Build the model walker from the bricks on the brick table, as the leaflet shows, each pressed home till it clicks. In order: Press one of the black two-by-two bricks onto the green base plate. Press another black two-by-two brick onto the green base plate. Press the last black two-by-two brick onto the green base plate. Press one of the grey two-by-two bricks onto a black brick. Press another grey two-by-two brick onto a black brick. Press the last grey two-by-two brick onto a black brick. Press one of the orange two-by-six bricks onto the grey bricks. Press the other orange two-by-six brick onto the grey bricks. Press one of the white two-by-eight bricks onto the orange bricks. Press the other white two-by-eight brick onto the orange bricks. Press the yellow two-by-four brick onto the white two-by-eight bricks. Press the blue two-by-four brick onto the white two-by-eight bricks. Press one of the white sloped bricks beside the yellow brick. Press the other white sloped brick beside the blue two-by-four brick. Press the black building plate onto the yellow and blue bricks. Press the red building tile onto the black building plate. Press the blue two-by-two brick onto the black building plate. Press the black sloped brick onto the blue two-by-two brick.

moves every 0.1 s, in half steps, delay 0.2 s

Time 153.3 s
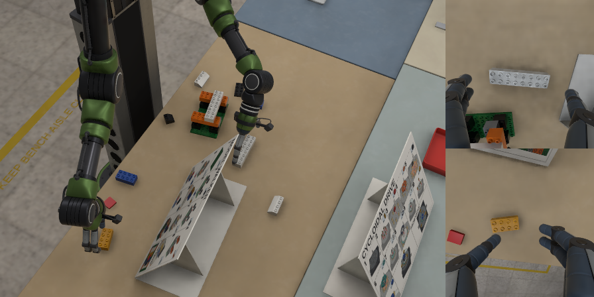C555 R423861428499599490485490402063t500460645i512540646m488540646e432772496 L533866516500600501457501410126t500583641i512418642m488418642e503775601

L499520504
L498538506498500499500
L498552506
L498550506
L499542504
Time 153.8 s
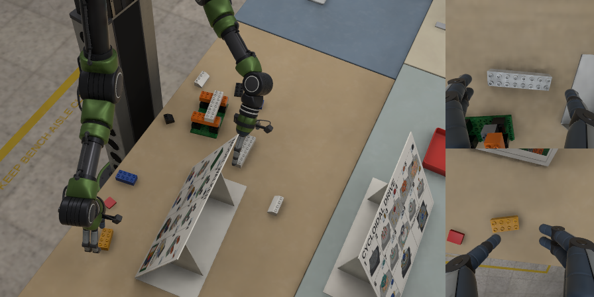C555 R423861428499599490485490402063t500460645i512540646m488540646e432772496 L533869516500600500456500410126t500583641i512418642m488418642e503774600

L499530502
L499518502
hold
hold
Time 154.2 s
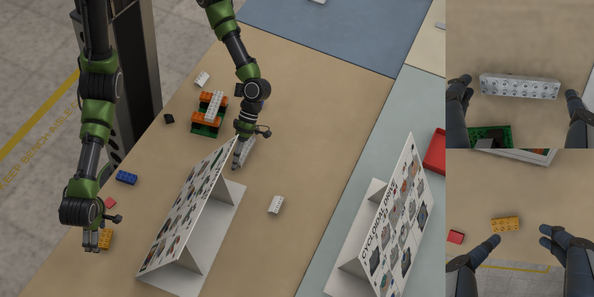C555 R423861428499599490485490402063t500460645i512540646m488540646e432772496 L533876516500600500457500410126t500583641i512418642m488418642e505774597

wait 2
L499500502t500490505i500508505m500507505
L499502502t500487505i500511505m500511505
Lt500487503i500512504m500513504
Lt500489501i500511502m500513502
